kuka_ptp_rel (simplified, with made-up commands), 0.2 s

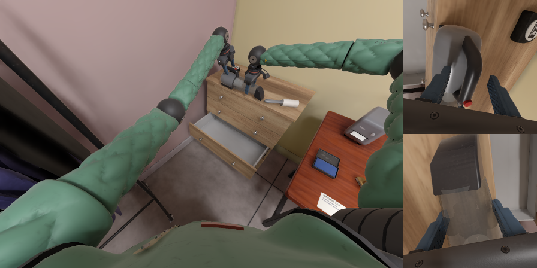R joints 102 52 -114 91 -94 75 -2, 870 -417 758, 12 -13 -98, -65 74 -18, 67. L joints 68 -17 -30 45 38 -87 -102, 994 -306 835, 16 -44 -88, 59 -67 44, 58. Torso joints 488. Camera 141 -16 1242, 63 -7 -77, -12 -99 0

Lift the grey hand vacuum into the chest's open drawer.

R: GRIP(60.6)
L: PTP_REL {A1 0.14, A2 -0.06, A3 0.00, A4 -0.34, A5 0.02, A6 0.06, A7 -0.08}
L: GRIP(18.1)
